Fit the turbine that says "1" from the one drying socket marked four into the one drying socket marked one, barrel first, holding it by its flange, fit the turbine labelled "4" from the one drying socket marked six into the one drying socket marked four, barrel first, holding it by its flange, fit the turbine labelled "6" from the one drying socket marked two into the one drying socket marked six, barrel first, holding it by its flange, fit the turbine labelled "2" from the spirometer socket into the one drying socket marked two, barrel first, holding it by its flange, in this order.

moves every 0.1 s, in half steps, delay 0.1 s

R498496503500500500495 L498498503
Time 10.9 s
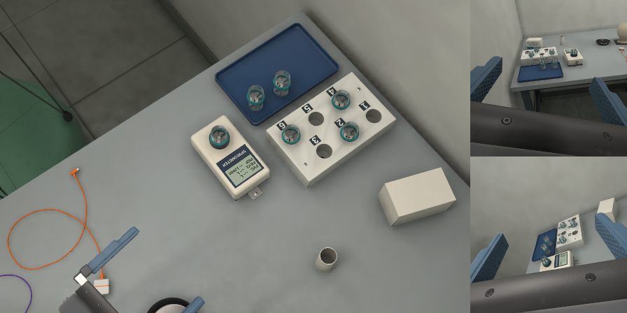C567 R478692287569507572567532433110e325727279 L450708485553507416419531451110e304752533

R508502513495502504500
R522510531486506509489
R537516548479508515500 L499498502
R549524562480508518495
R557530571480508518500
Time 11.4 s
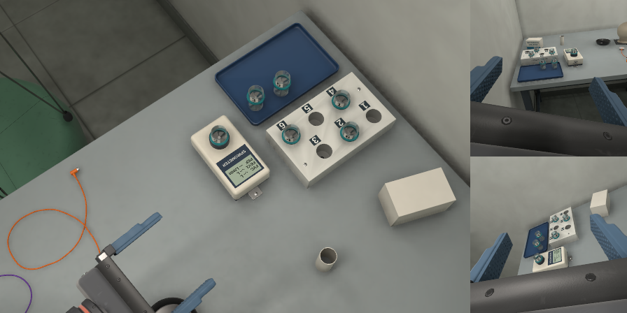C567 R485695294571520568561530427094e326723275 L450708485553507416419531451110e304752534

R560532578478508516495e556476484
R559532579479508515500
R560532580479508515495
R560532580481508513500
R559532582482508514494e584504524
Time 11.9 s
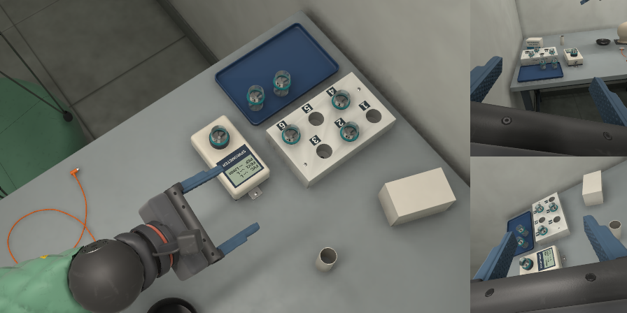C567 R502705315571543557552523418084e340716270 L450708485553507416419531451110e304752533

R559534582482508514500e589510537
R561534583481506513495e592512544
R559534582482506512500e590512550
R558536581485506511495e587514557
R558536581485506511500e588514563
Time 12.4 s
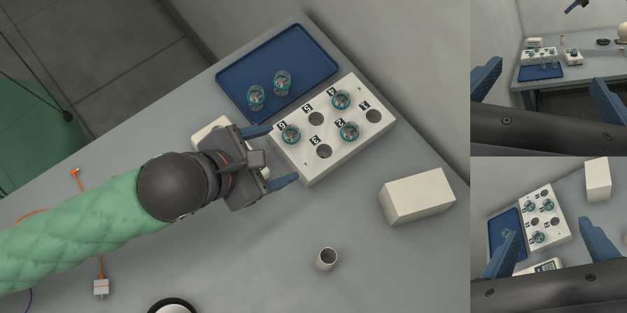C567 R519716337568559544544515412068e363718279 L450708485553507416419531451110e304752534

R556538580485506511495
R554538579486506509500
R553540577487506508494
R554544579488506506500
R552546575489504505495
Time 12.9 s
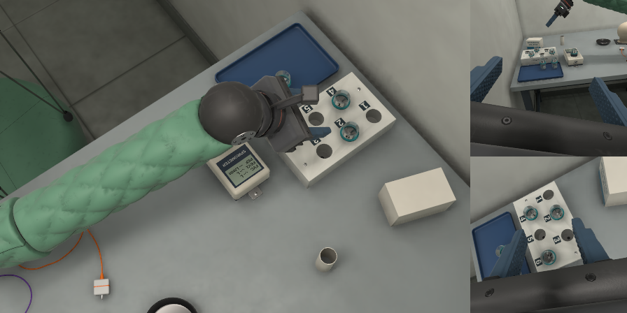C567 R535728358564570532538507408057e384721297 L450708485553507416419531451110e303752533

R551550573491504506500
R549552572492504504500
R543552563493502503500
R536552556494502501500
R526544539e528508557
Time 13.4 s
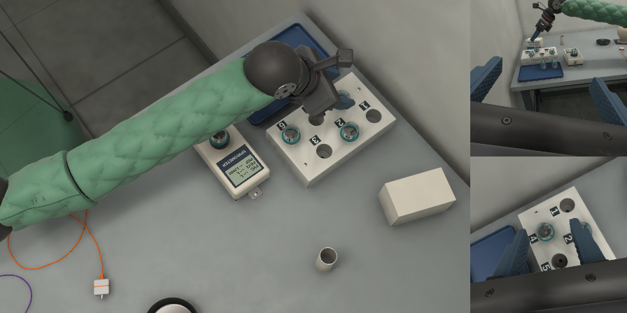C567 R549743377561575525536501407052e399722315 L450708486553507416419531451110e303752534

R516532526498502499500
R507520515
hold
hold
hold
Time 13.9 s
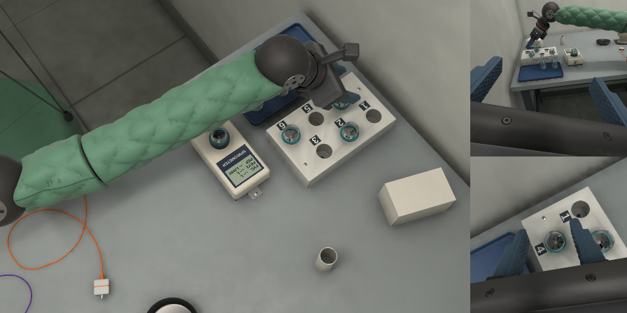C567 R552750383562575523535500406052e402724324 L450708486553507416419531451110e303752534

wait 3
R497494498
R496494495
hold
hold
R497496500
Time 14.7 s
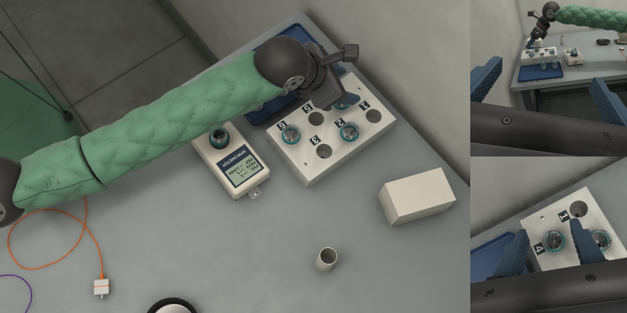C567 R552749382562575523535500406052e402724323 L450708486553507416419531451110e303752534

R497500500
R499526502
R500554500
R498554499
R497538498
R497520498
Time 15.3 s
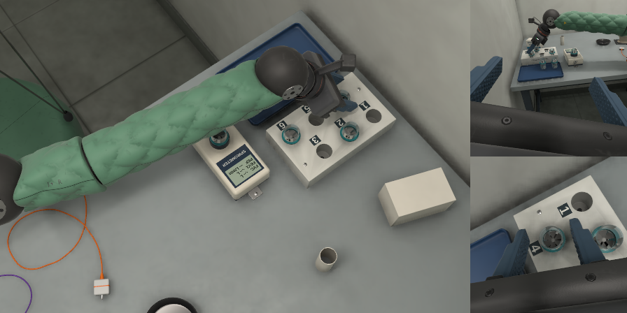C567 R552758383562575523535500406052e401726325 L450708486553507416419531451110e303752534

R497508498
hold
hold
R498496499500500500474
hold
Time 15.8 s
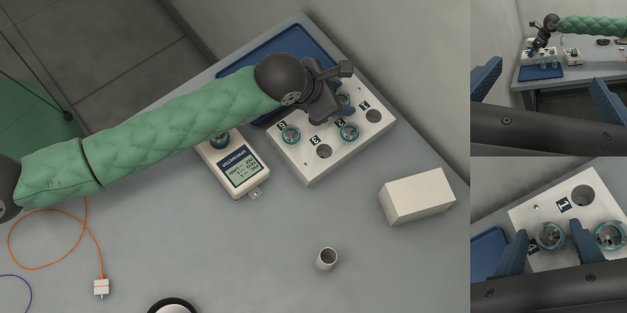C567 R552762383562575523535500406052e400726325 L450708486553507416419531451110e303752534

hold
hold
hold
R498492499
R498484499
R498472499
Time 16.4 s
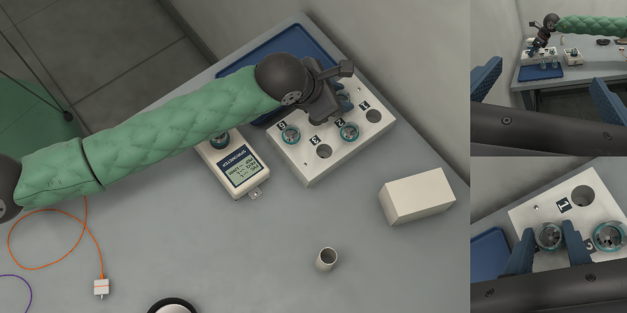C567 R552761383562575523535500406035e400726325 L450708486553507416419531451110e303752534

R497462500
R497454500
R500452497
R518456488500502500500
R539470476
